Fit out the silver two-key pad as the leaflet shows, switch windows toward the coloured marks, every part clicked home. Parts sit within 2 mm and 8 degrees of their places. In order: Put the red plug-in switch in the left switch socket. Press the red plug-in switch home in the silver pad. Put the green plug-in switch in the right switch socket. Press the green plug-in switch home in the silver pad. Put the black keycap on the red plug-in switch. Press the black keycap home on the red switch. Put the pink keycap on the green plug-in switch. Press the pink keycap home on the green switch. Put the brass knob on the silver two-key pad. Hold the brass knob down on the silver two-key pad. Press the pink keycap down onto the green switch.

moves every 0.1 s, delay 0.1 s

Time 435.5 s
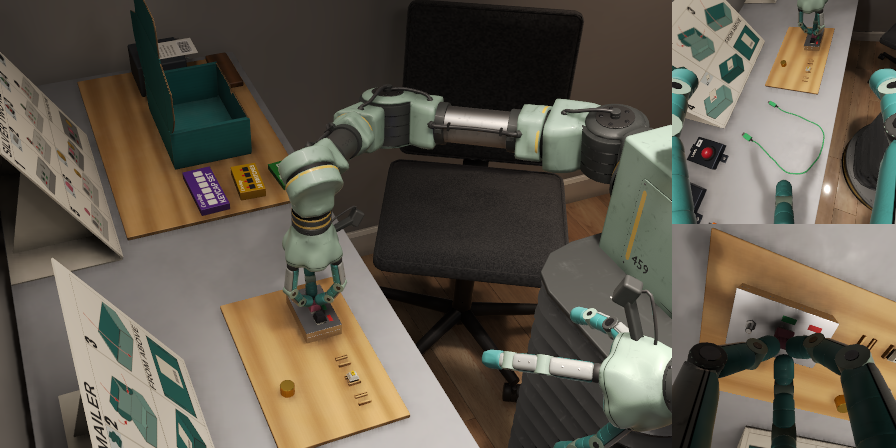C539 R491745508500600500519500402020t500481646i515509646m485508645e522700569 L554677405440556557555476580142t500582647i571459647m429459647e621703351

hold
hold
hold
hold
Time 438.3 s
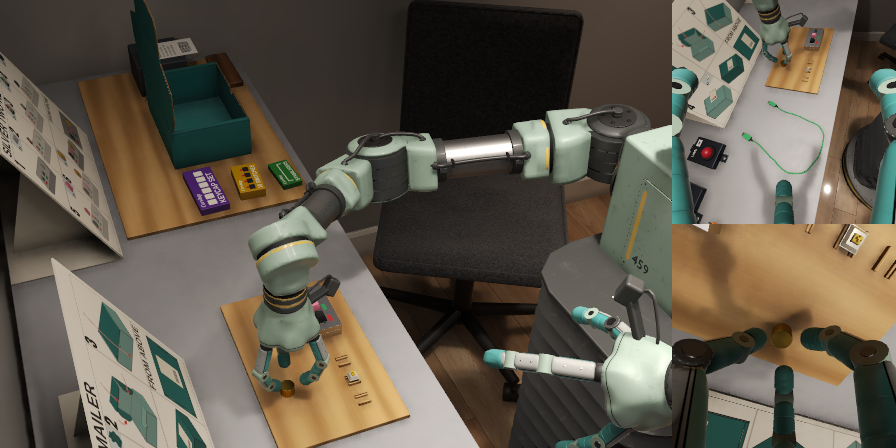C539 R482750470500600500528500404034t500475646i521512647m478513647e517700531 L555677405440556557555476580142t500582647i571459647m429459647e621703351

R498513502
R499514501
R500512501
R501509501e500502497
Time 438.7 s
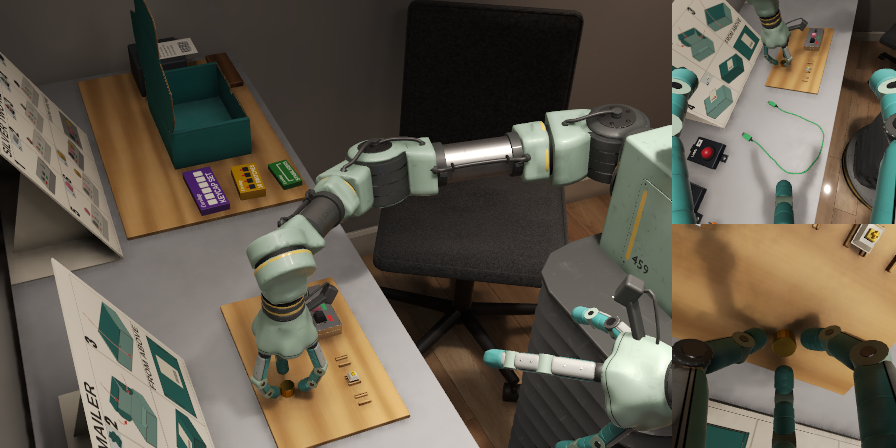C539 R482755470500600500528500404034t500475646i521512647m478513647e517703531 L555677405440556557555476580142t500582647i571459647m429459647e621703351

hold
hold
R501499501
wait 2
Rt500504500i495497500m504497500
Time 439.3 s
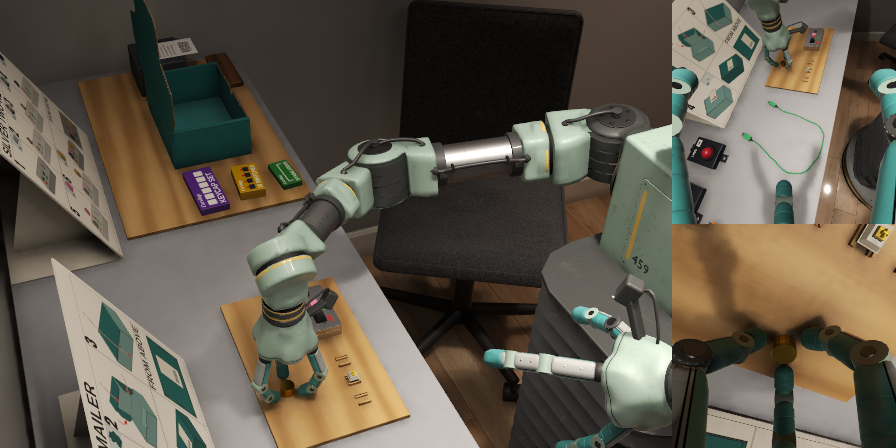C539 R482756470500600500528500404034t500475646i521512647m478513647e517703531 L555677405440556557555476580142t500582647i571459647m429459647e621703351

hold
R501499501t500504500i495497500m504497500
Rt500504500i495497500m505498500
Rt500504500i495497500m505498500
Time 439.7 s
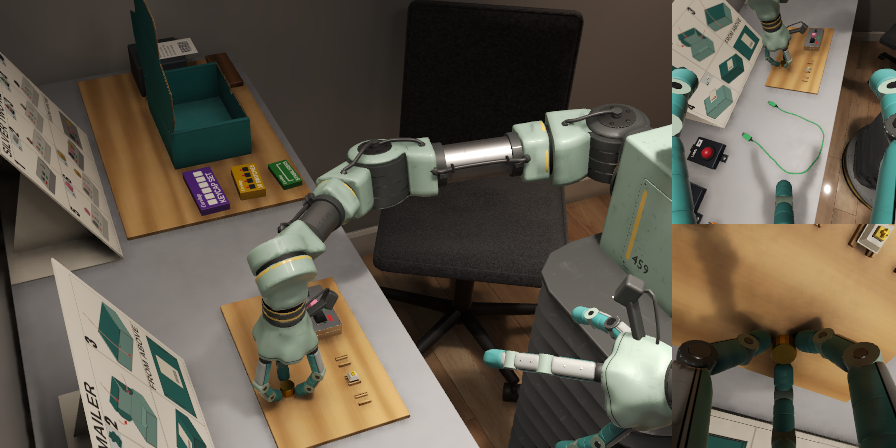C539 R482756470500600500528500404023t500480646i516509647m483510647e517703531 L555677405440556557555476580142t500582647i571459647m429459647e621703351

Rt500504501i495497500m505498500
Rt500504500i499499499m501499499
Rt500502499i495497497m504498498
Rt500505497i491495495m508495496
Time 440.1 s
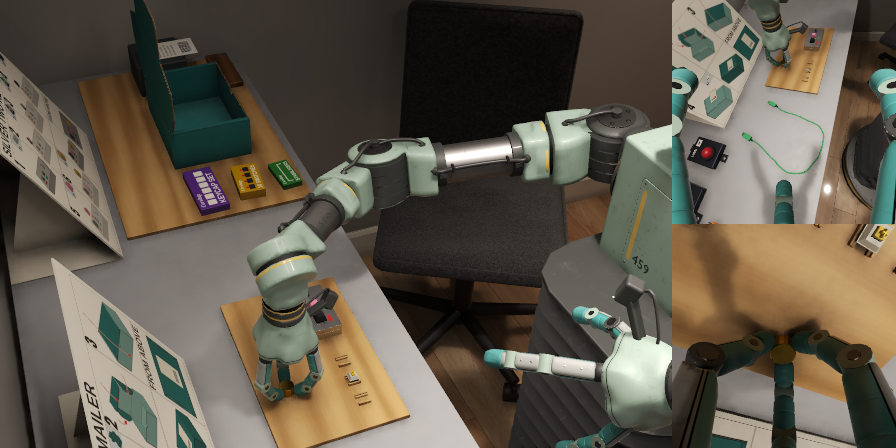C539 R482756470500600500528500404019t500482647i514508647m485509647e517703531 L555677405440556557555476580142t500582647i571459647m429459647e621703351

Rt500506497i490494495m510494496
R501495502t500506497
R501489504m509496496
R502481512t500504498i494497497m506498497
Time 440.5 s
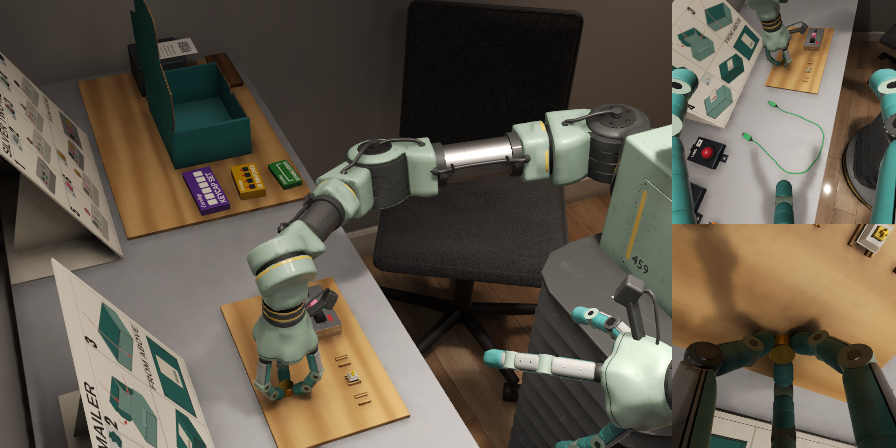C539 R482755470500600500528500404017t500482646i513508647m485508647e517702532 L555677405440556557555476580142t500582647i571459647m429459647e621703351

R504476523
R506475537
R508477549
R508482558
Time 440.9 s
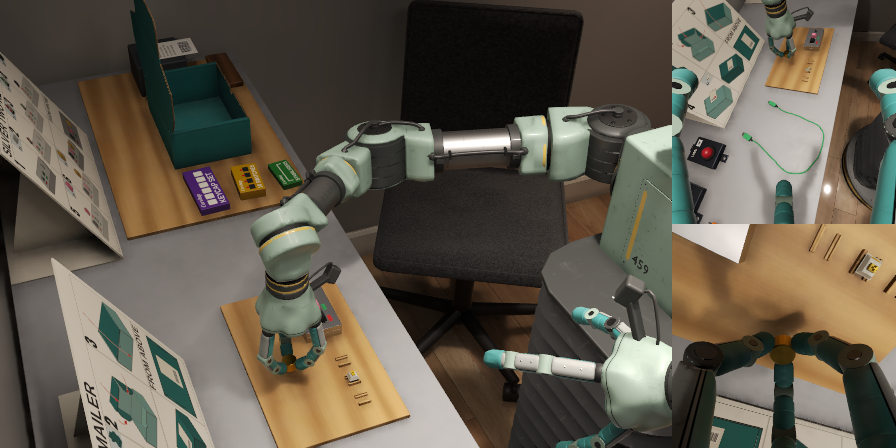C539 R483747481499600500528500404018t500482646i513508647m485508647e516698543 L555677405440556557555476580142t500582647i571459647m429459647e621703351

R509486563
R509490563500500499500
R510493562
R509496555
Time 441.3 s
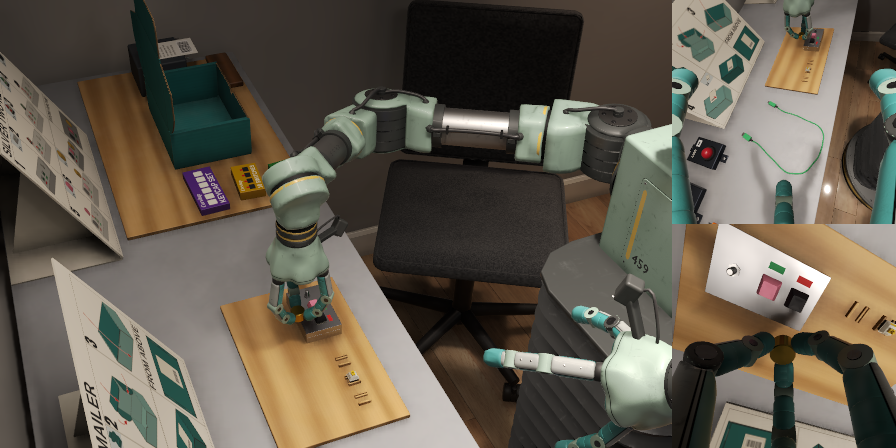C539 R486744503500600500528500404018t500482646i513508647m485508647e520696564 L555677406440556557555476580142t500582647i571459647m429459647e621703351

R508499546
R505501532
R503503517
R502503506
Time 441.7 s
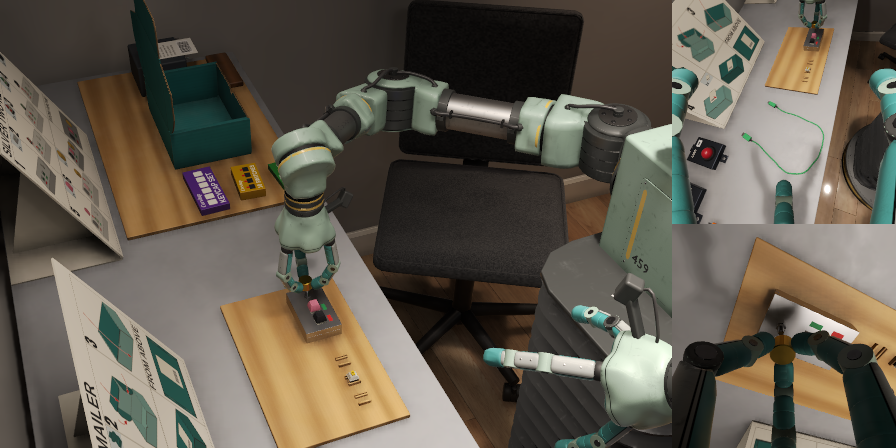C539 R488744516500600500528500404018t500482646i513508647m485508647e525696575 L555677406440556557555476580142t500582647i571459647m429459647e621703351

R501503501
hold
hold
hold
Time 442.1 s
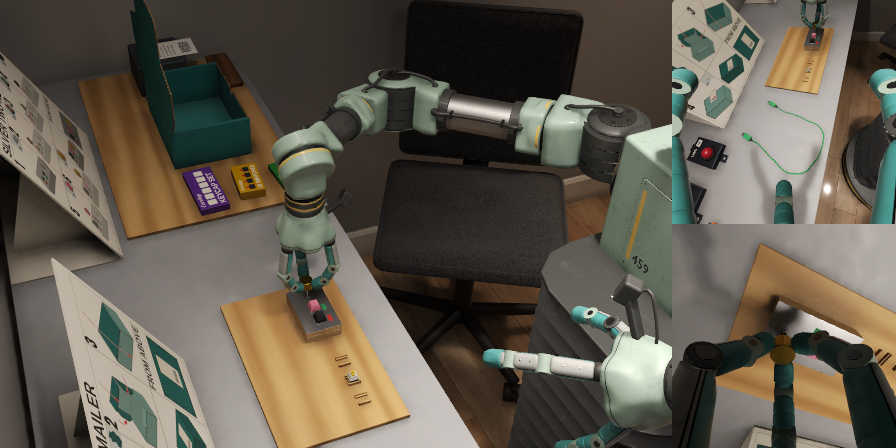C539 R488745516500600500528500404018t500482646i513508647m485508647e525697575 L555677406440556557555476580142t500582647i571459647m429459647e621703351

hold
hold
R501499499
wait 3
R502501500499500501500
R503502500498500502500
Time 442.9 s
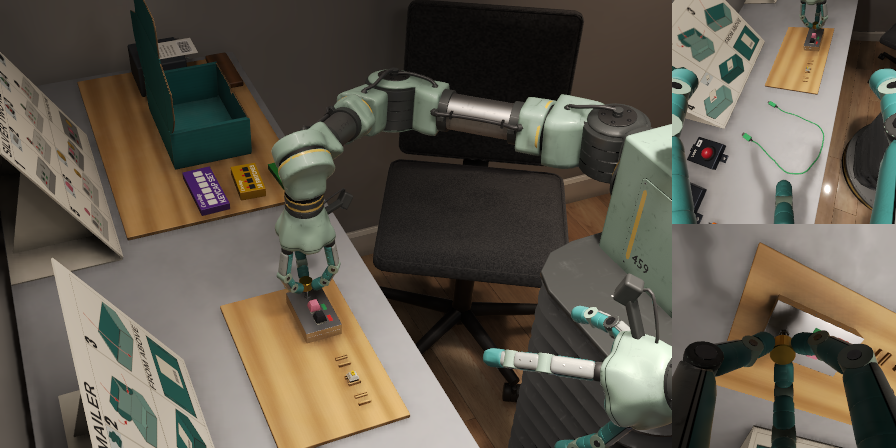C539 R488746516500600500528500404018t500482646i513508647m485508647e525697575 L555677406440556557555476580142t500582647i571459647m429459647e621703351

R503502500
hold
hold
hold
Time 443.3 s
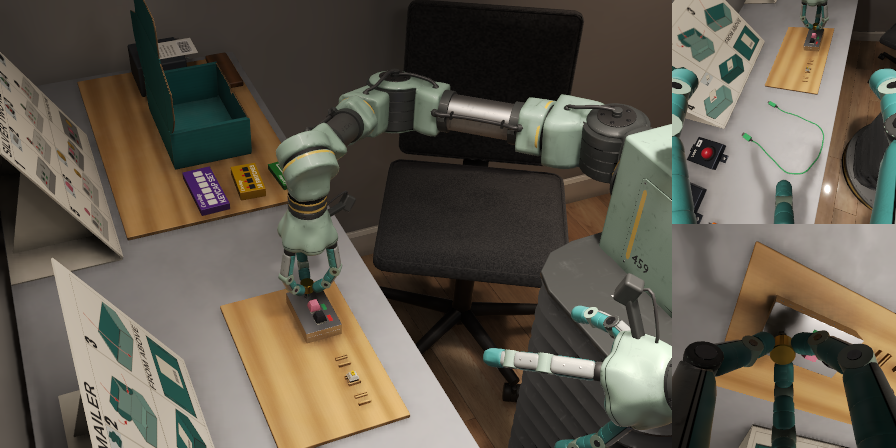C539 R488747515499600498528499404018t500482646i513508647m485508647e525698576 L555677406440556557555476580142t500582647i571459647m429459647e621703351

R501500501
R501501501
R501502501
R500504501i495496498m507498497
R500505501
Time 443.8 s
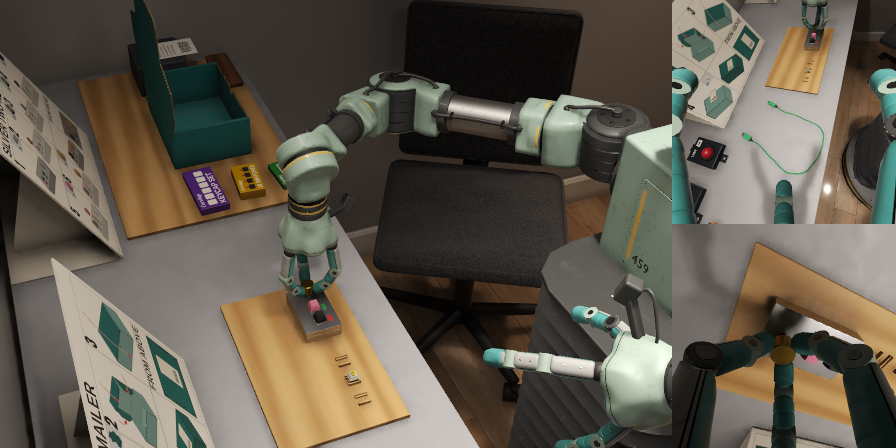C539 R488748515499600498528499404018t500482646i514508647m485508647e525699576 L555677406440556557555476580142t500582647i571459647m429459647e621703351

R501505501
R501503500
hold
hold
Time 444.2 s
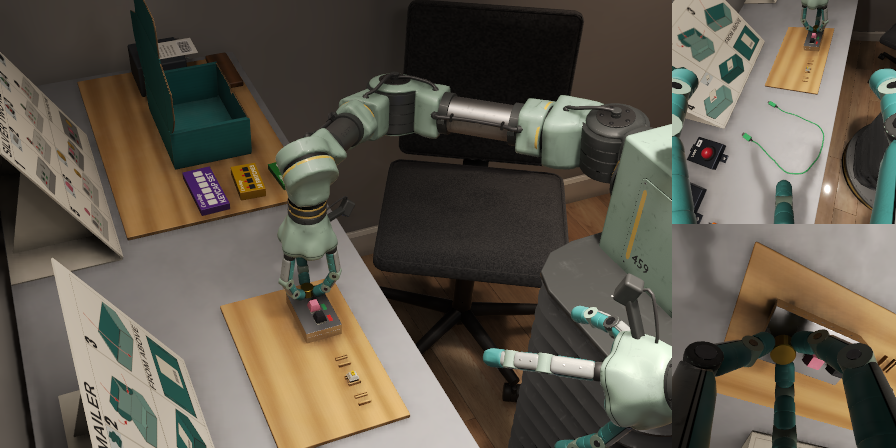C539 R488749516499600498528499404018t500482646i514507647m486509647e525700576 L555677406440556557555476580142t500582647i571459647m429459647e621703351

Rt500503499i495498498m504497498
Rt500501499i498499499m501499499
Rt500499500i501500500m499500500
Rt500498500i502501500m498502500
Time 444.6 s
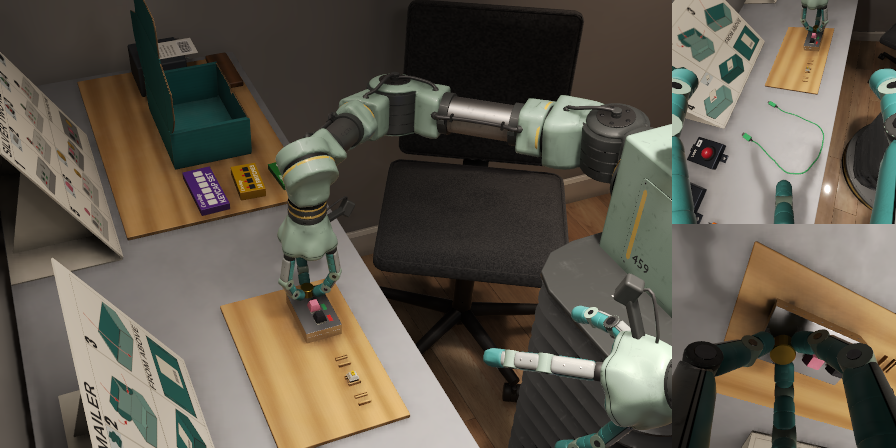C539 R488749515499600498528499404020t500481646i515508647m485509647e525700576 L555677406440556557555476580142t500582647i571459647m429459647e621703351

Rt500497500i503502500m497502500
Rt500496500i504502500m496503500
Rt500496500i505504500m496502500
Rt500498500
Ri502502499
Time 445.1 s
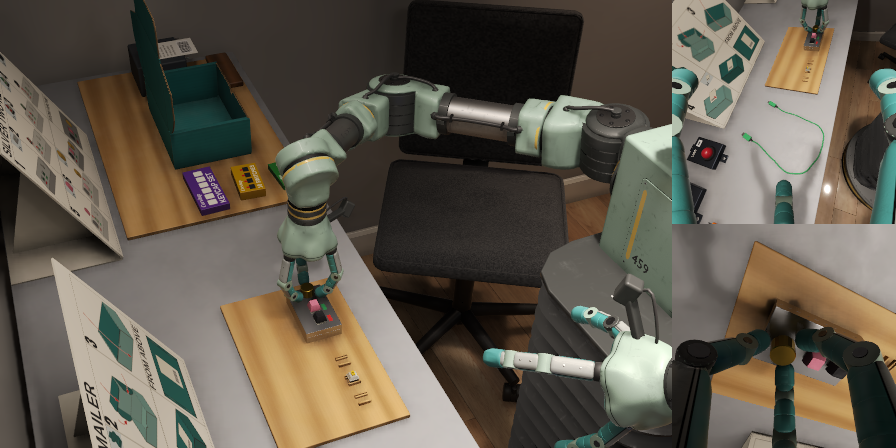C539 R488750515499600498528499404029t500477646i519511647m481512647e525700576 L555677406440556557555476580142t500582647i571459647m429459647e621703351

hold
R501498501
R501496501
R501494501501500500500
R501490500
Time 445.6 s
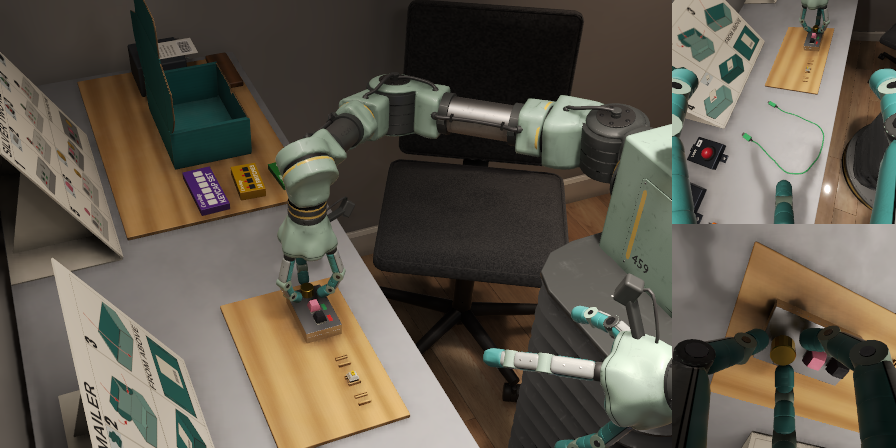C539 R488749516499600498528499404031t500477646i521512646m480512647e525699576 L555677406440556557555476580142t500582647i571459647m429459647e621703351

R501488500501500499500
R500487500
R500489500501500499500
hold
